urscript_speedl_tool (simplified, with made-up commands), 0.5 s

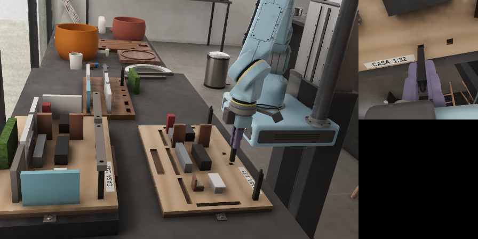R 193 425 871, 0 100 0, -22 0 98, 10. Base. Camera 508, 4 40 92, 99 -11 0

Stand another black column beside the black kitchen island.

speedl(in_tool([0.000, 0.002, 0.024, 0.00, 0.00, 0.00]), a=5)
rq_move(228)
set_base([0.000, 0.000, 0.000])
